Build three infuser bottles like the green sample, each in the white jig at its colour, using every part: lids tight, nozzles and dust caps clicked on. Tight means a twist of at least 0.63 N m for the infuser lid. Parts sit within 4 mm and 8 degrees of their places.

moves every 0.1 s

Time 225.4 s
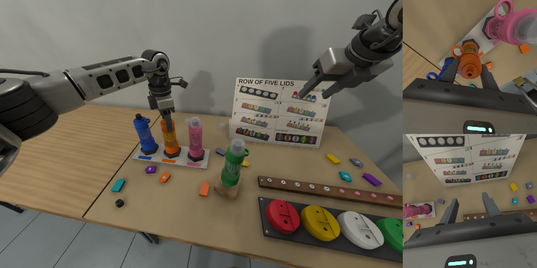C540 R583544346503587550600500493055e626520267 L470580356500600500533500406049e426530299 E495540

L500502500500558500500
L500502500500558500500
L501502500500557500500
L501502500500557500500
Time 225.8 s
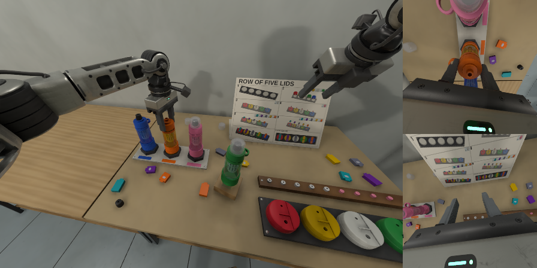C540 R583544346503587550600500493055e626520267 L470580356500600500451500413049e426530299 E495540

L500502500500558500500
L500502500500558500500
L500502500500558500500
L500502500500558500500
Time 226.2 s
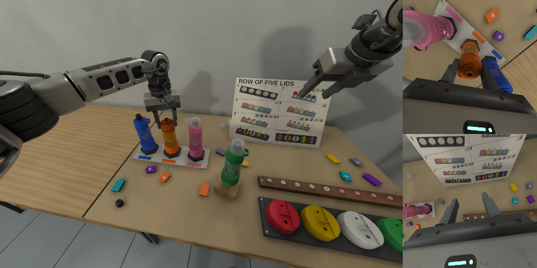C540 R583544346503587550600500493055e626520267 L470580356500600500402500481049e426531299 E495540

L500502500500556500500
L500502500500548500500
L500502500500537500500
L500502500500521500500
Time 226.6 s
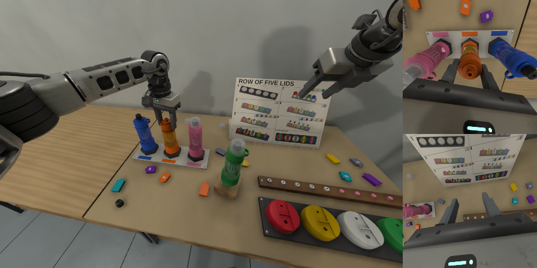C540 R583544346503587550600500493055e626520267 L470580356500600500410500543049e426531299 E495540

L500502500500508500500
hold
hold
hold
L500502500500500500516
